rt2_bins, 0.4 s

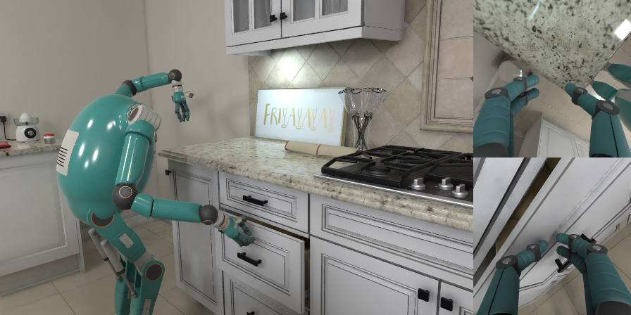R 321 -526 642, 81 2 -59, -41 -70 -58, 12, tips 0 -15 146, 12 14 147, -12 14 147. L 453 198 1067, 7 -13 -99, -82 -58 2, 40, tips 0 29 145, 12 -28 147, -12 -28 146. Base. Camera -569 -1666 1242, 58 79 -19, 80 -60 -3

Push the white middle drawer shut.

0 132 128 128 128 128 128 226 128 128 128 128 128 128 128 128 128 128 128 128 128 128 128 174 128 128 128 128 128 128 128 128 128 128 128 128
